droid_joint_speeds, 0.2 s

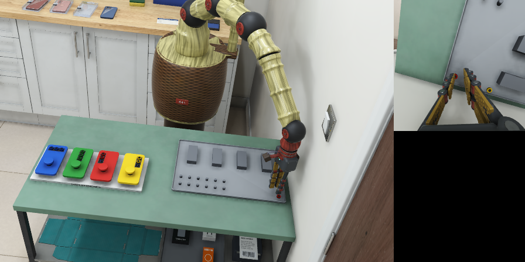R joints -37 57 23 51 0 48 -77, 638 459 50, 0 0 -100, -91 -42 0, 24. Torso joints 300. Base. Camera 1853 208 1220, -78 -6 -62, -14 99 9

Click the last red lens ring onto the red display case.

[0.00, 0.05, -0.03, -0.05, 0.00, 0.04, 0.70, 0.82, 0.000, 0.000, 0.000, 0.00]
